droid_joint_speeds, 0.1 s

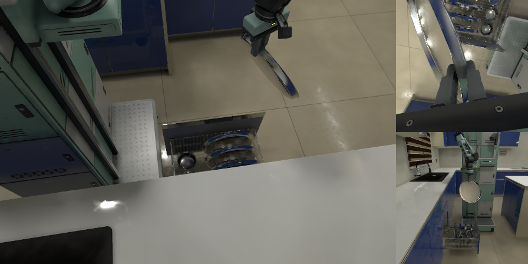R joints 41 50 41 116 -57 37 -75, 665 -193 848, 1 0 -100, -91 -41 -1, 14. Torso joints 825. Camera 397 -746 1437, 9 47 -88, 99 -16 2

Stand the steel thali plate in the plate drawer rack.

[-0.23, 0.21, 0.00, -0.28, -0.06, 0.61, -0.74, 1.00, 0.000]
